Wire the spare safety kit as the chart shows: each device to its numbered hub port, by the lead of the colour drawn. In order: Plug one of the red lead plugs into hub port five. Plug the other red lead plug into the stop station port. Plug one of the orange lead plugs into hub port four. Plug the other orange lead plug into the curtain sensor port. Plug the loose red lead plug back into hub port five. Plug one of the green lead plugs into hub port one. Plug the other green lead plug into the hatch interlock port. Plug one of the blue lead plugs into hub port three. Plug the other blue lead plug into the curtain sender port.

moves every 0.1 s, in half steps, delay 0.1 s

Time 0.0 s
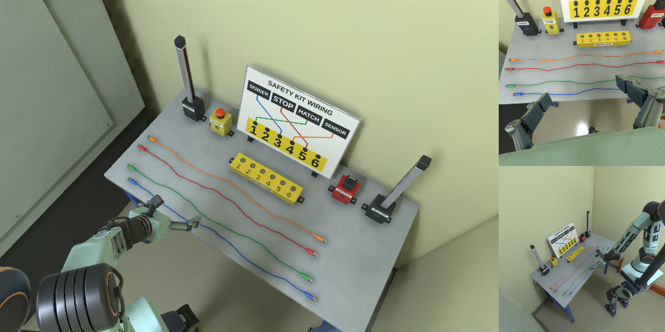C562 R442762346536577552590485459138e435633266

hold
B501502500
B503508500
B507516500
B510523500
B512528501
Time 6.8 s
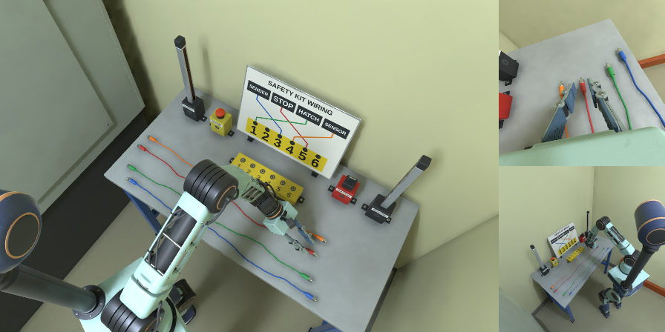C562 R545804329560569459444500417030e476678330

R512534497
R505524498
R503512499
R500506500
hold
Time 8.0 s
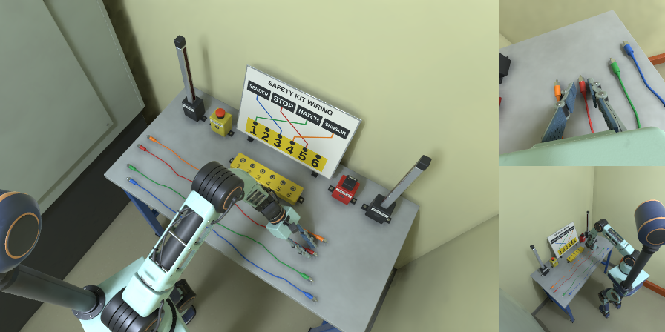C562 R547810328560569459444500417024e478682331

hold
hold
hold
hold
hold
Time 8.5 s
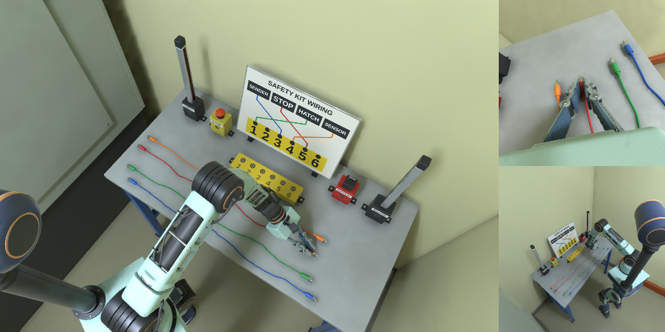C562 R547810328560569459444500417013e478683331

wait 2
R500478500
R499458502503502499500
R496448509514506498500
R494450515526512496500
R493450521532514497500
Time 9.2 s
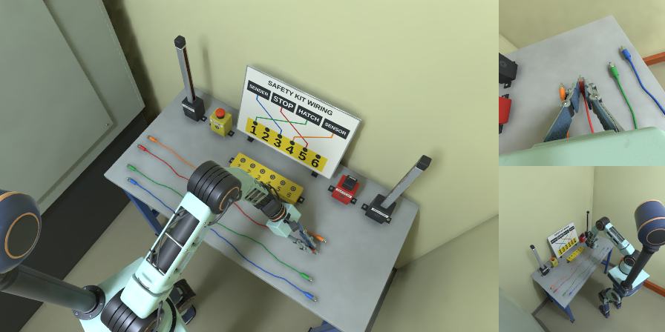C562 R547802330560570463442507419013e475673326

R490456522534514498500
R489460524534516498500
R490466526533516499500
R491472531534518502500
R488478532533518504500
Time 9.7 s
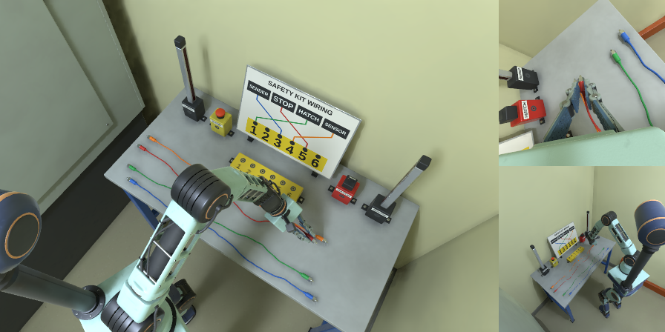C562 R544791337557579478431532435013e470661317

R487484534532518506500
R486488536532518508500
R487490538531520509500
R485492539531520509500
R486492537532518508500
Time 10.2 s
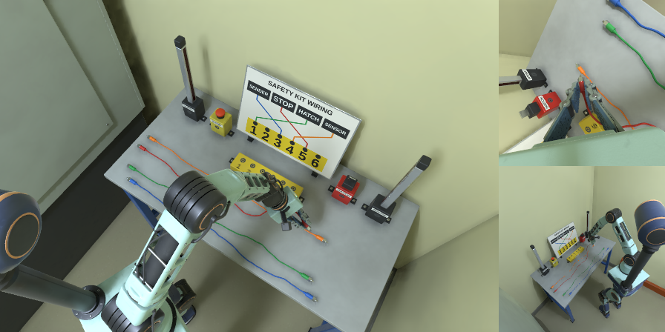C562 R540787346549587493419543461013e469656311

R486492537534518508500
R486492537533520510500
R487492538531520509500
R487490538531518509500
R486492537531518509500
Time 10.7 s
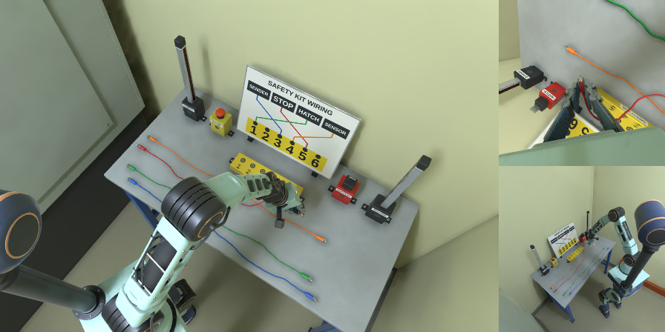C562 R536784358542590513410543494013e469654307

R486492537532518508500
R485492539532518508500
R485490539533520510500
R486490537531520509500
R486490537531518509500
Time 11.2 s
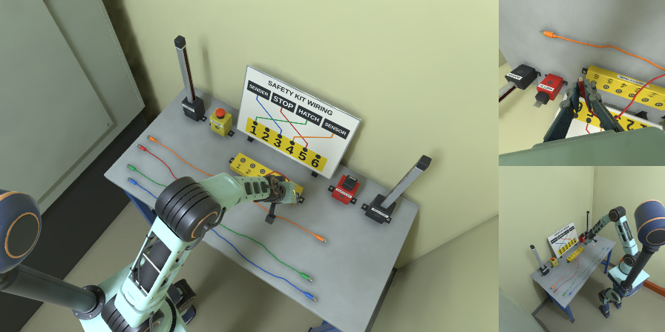C562 R533782367540587530408535520013e466652308

R485492539532518508500
R486492537532518508500
R485494539531520509500
R485506539528518510500
R487522540527516512500
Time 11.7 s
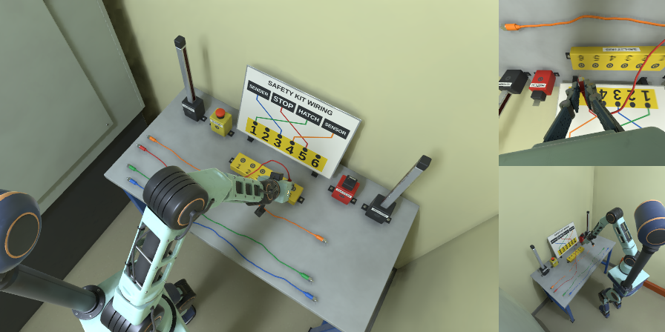C562 R529780378540579547412517545013e460654315

R488534536523512512500
R489538530517508510500
R491528520512506508500
R494516513507504503500
R498508505504502502500
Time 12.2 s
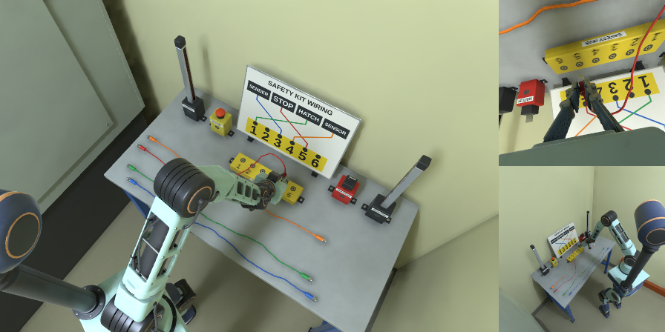C562 R526788386538573556416501555013e463661322

R499504502
hold
hold
hold
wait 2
R503516499503500499500
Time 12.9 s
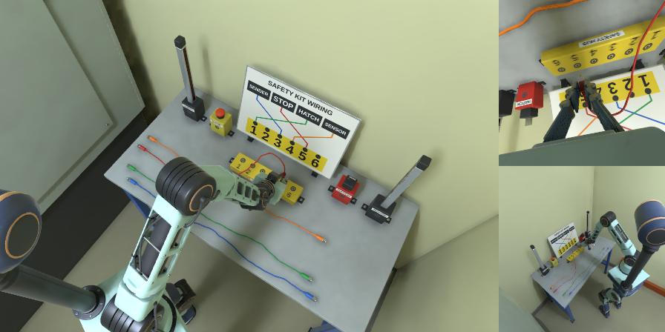C562 R526789387538573557416500555013e464661322

R503530499
R503532499503500499500
R500526500
R500522500
R500520500e498518514
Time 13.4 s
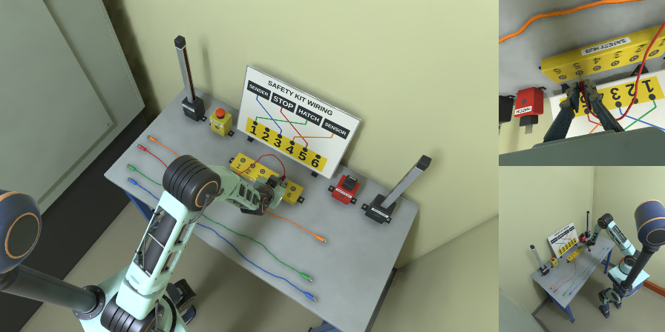C562 R526797386538572558417500555013e466667327

R500518500
R500520500
R500524500
R500528500
hold
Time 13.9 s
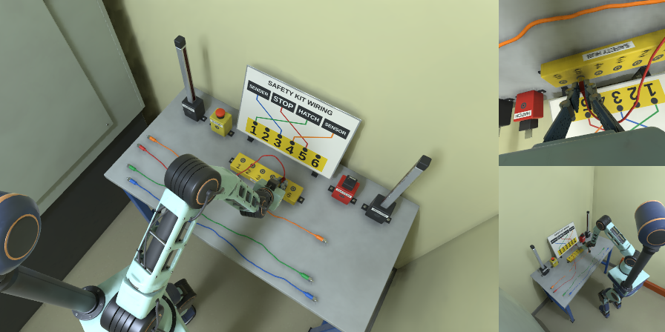C562 R526800386539570559417500555013e466670330

R498520499
hold
hold
R498508499
R499498497
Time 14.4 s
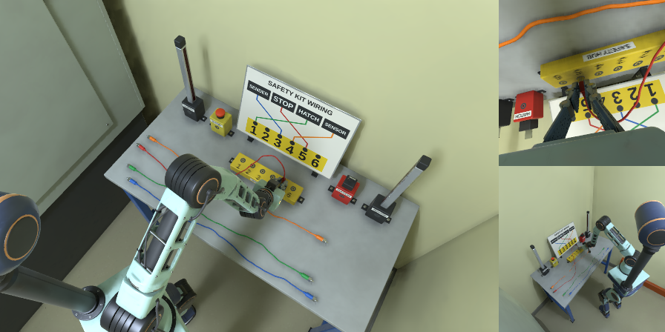C562 R526800386539570559417500555013e466670330

R499496497
hold
hold
R498496499500500500529
hold
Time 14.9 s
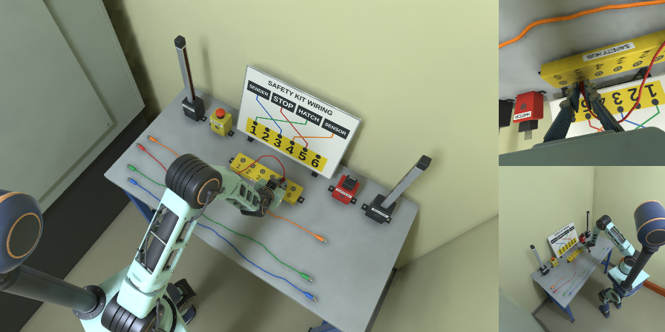C562 R526799386538572558417500555015e466669329

hold
hold
hold
hold
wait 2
R494486489
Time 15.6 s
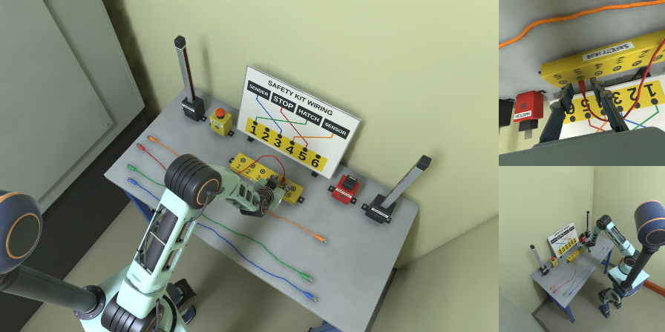C562 R526799386538572558416500555042e466669329

R485470476
R473452462
R461442459500496500500
R445438471496490500500
R432440491494484499500
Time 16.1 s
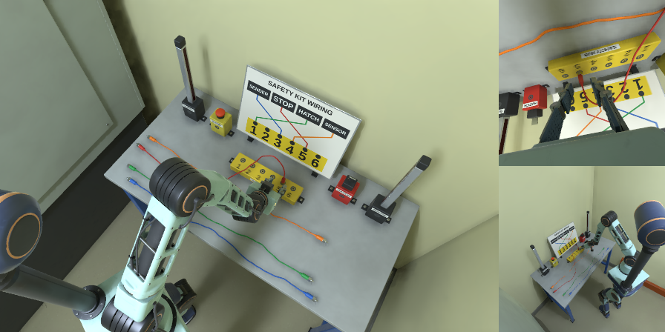C562 R517786378537572559415501552042e459656318

R418446516491478500500
R411452533489474500500
R408458540487472499500
R405464541489470500500
R405470541491470500500
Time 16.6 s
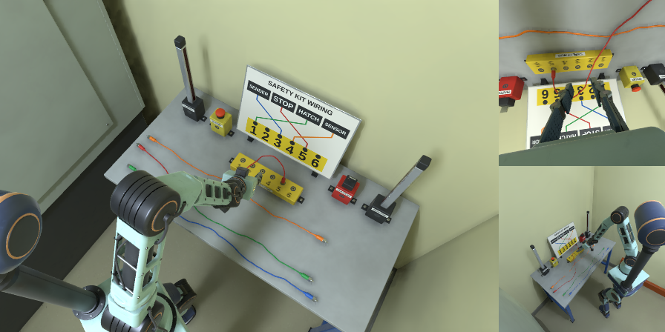C562 R493773386523577559405506530042e448645306

R404478543491468500500
R404488545493468501500
R401494546494466504500
R400500543496466505500
R404500545497466503500
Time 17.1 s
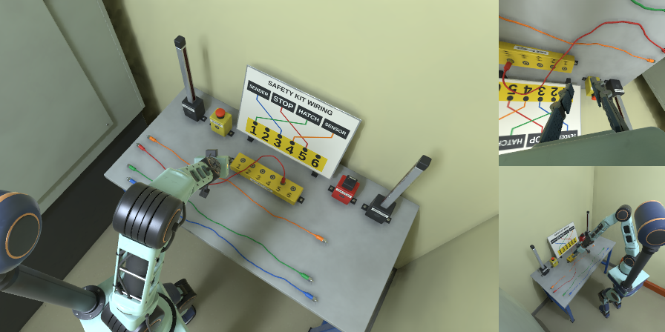C562 R467769397505581558400506500042e455645301

R397504544497464503500e577536508
R399502545498466504500e576544516
R399506545500466504500
R402512544500466504500
R403524542500466504500
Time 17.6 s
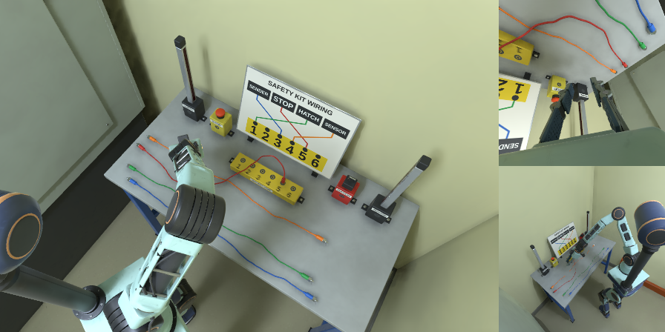C562 R437771411483583553406503465042e472657308

R403532540500468504500
R406540539502468505500
R410548539504470506500
R416556537506472507500e514582567
R419562534506472505500
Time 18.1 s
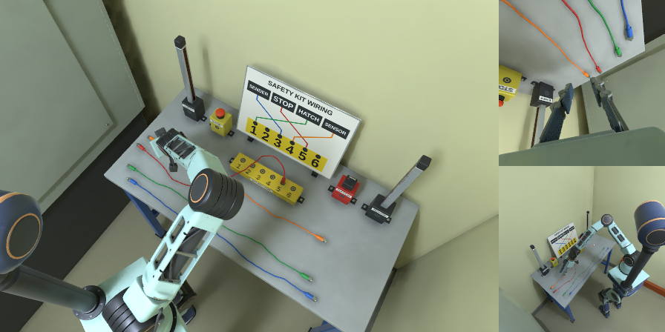C562 R412784421464580547420500440042e478677326

R424564532506474505500
R432560529506476505500
R446550524506480505500
R457540518505486504500
R470526513504492502500
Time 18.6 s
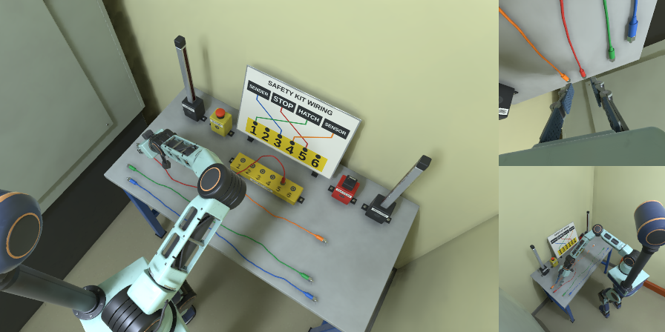C562 R397797428453577543432500426042e479699339

R482514507502494501500
R494506504
R499504502
hold
hold
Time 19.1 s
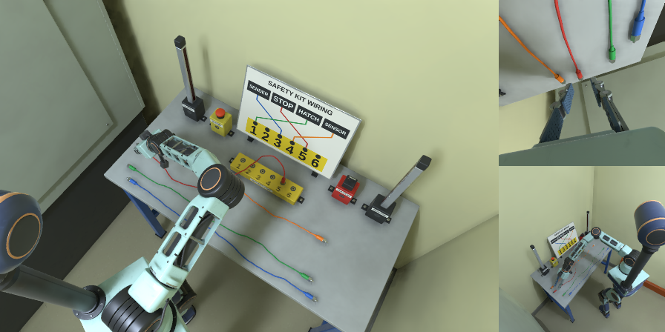C562 R394799429451576542434500425042e478703341

hold
R491514509500500500488
R485528519
R481540522
R486540518
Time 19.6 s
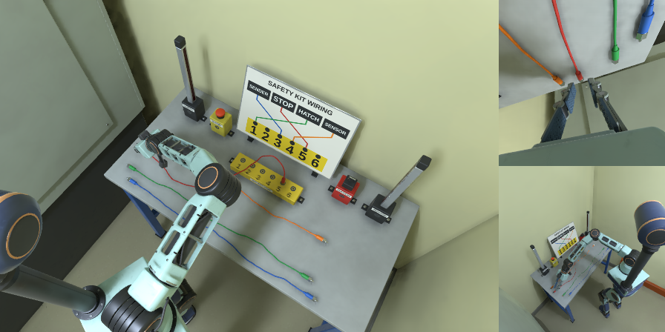C562 R392805432451577542434500425030e475708344

R491530511
R496520505
R499510502e502512501
R500504500e505508498
R502502501e500500500
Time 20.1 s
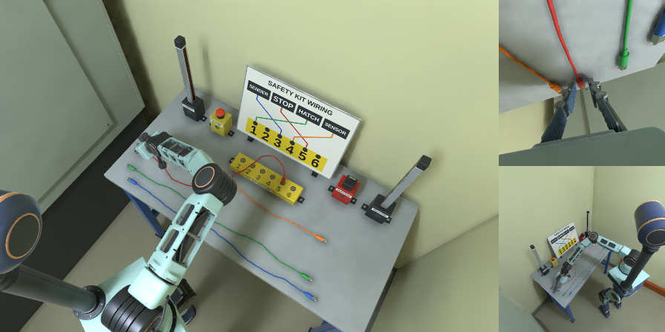C562 R390810433451576542434500425030e473712346

R500500500
hold
hold
R500500500500500500470
hold
hold
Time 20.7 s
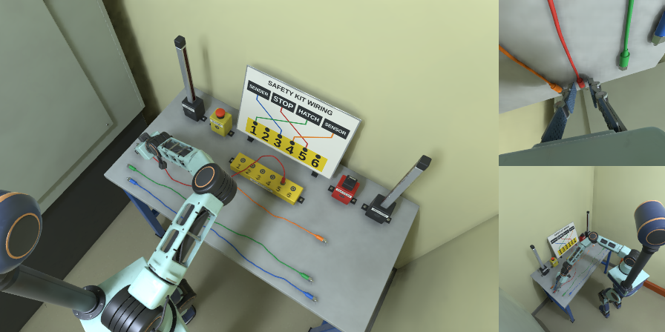C562 R390810434451576542434500425028e473712346

hold
hold
hold
hold
hold
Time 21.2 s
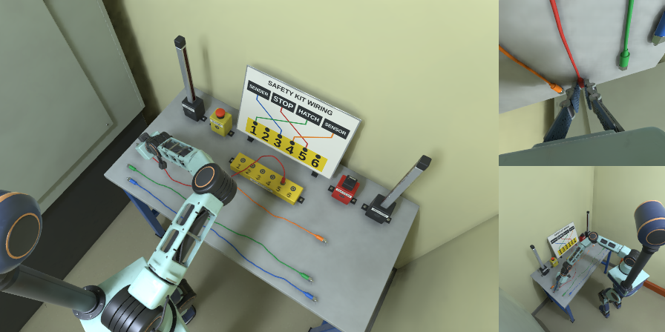C562 R390810434451576542434500425013e473712346

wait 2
R500480500
R504462500500502500500
R521458498499514497500
R534464498497526497500
R542468499494532493500
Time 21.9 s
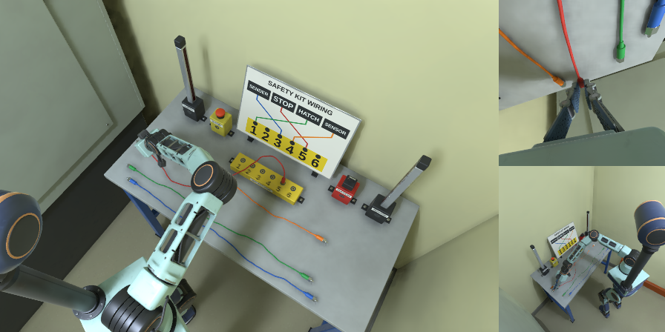C562 R393803433455577546429500430013e470698344

R548470500495534491500
R548472500494534493500e405400486
R549472498494536493500e403416483
R552476497494538493500
R553476499496536494500
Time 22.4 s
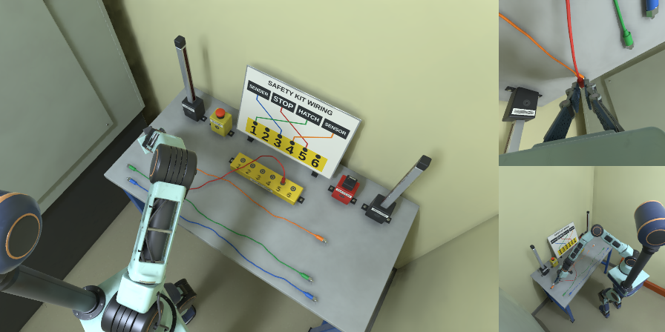C562 R408795433478582554409503459013e444672340

R555482498496536494500
R563486497498538495500
R564490498502538496500
R566492499503536497500
R572498499503536499500
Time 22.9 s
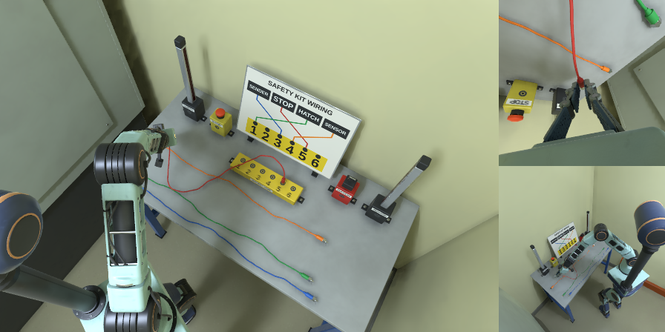C562 R423791432498582557401505489013e421665337

R580504498504538500500
R580508496506538501500
R576506497506536501500
R580508496506536501500
R580510498506534501500
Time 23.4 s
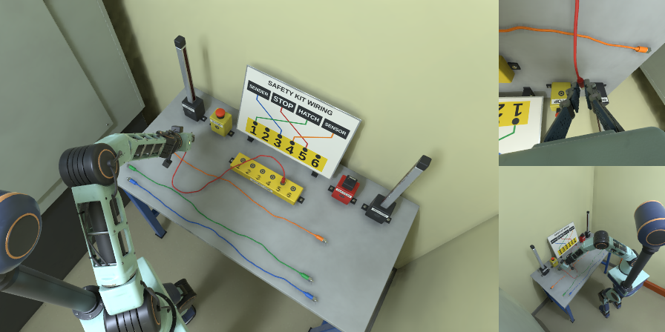C562 R445792431517580558403504524013e409670339

R575510498507532499500
R569508498506532501500
R558506497506528501500
R545506496504520500500
R531504499503512499500
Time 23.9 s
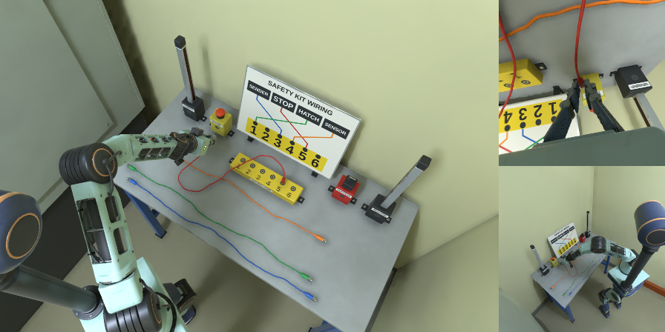C562 R463795431533577555413501550013e406677342

R516502498502508501500
R509500500
R504500500500502500500
hold
hold
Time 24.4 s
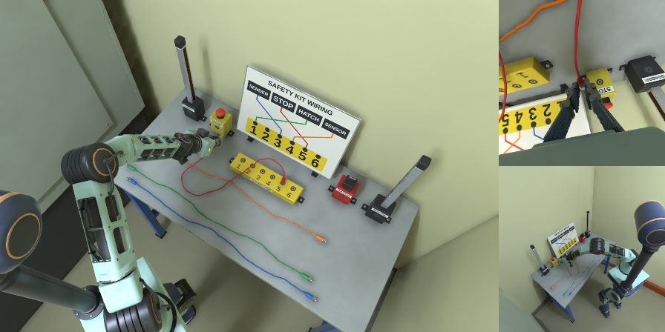C562 R467795431535576554416500555013e407677343

hold
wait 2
R486508511
R473516525
R464520537
R464520537
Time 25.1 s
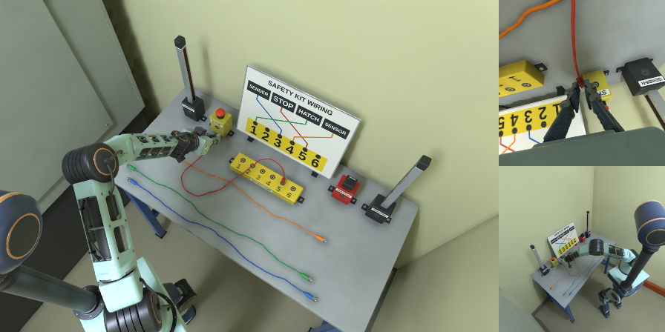C562 R462798435536576554416500555013e406681345

R476514533
R494508528
R507502523
R510502517
R512500518
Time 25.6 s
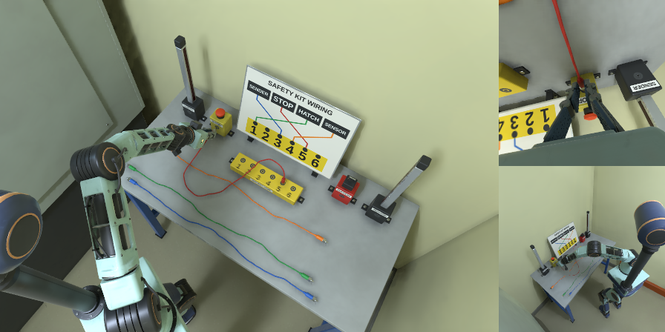C562 R460800443536576554416500555013e409685348

R512500518
R513498519
R514498522
hold
R510496513
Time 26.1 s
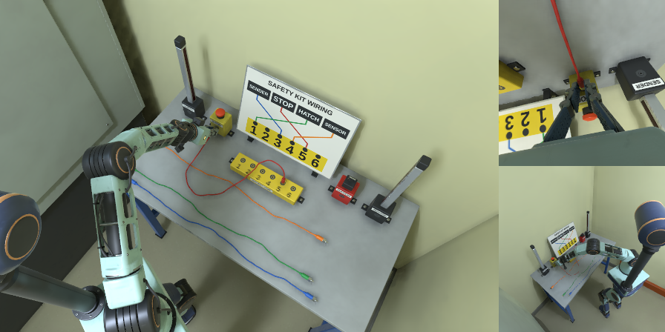C562 R462800445535578553416500555013e415685349

R509496515505500498500
hold
hold
R503498503
R497498497
